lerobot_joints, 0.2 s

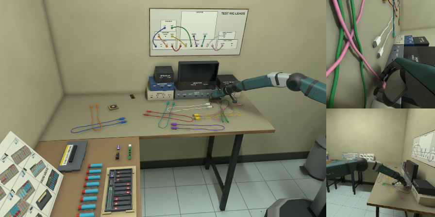R joints 54 74 46 8 -59, 525 -685 834, -16 -65 -74, 98 -20 -4, 0, tips 18 36 106, 19 57 107, 6 44 74. Torso joints 606. Base. Camera 1087 761 1633, -10 -85 -51, -99 11 2
{"j1.pos": 54.4, "j2.pos": 73.9, "j3.pos": 46.1, "j4.pos": 8.1, "j5.pos": -58.7, "grip.pos": 0, "thumb_x.pos": 17.6, "thumb_y.pos": 36.3, "thumb_z.pos": 105.9, "index_x.pos": 18.7, "index_y.pos": 57.0, "index_z.pos": 107.4, "middle_x.pos": 6.4, "middle_y.pos": 43.7, "middle_z.pos": 74.1, "t1.pos": 606.1, "forward.pos": 0.0, "left.pos": 0.0, "turn_left.pos": 0.0}

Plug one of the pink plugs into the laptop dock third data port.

{"j1.pos": 54.5, "j2.pos": 74.9, "j3.pos": 43.3, "j4.pos": 9.8, "j5.pos": -58.7, "grip.pos": 0, "thumb_x.pos": 17.4, "thumb_y.pos": 36.7, "thumb_z.pos": 105.1, "index_x.pos": 18.8, "index_y.pos": 57.4, "index_z.pos": 107.5, "middle_x.pos": 6.3, "middle_y.pos": 43.1, "middle_z.pos": 74.1, "t1.pos": 606.1, "forward.pos": 0.0, "left.pos": 0.0, "turn_left.pos": 0.0}
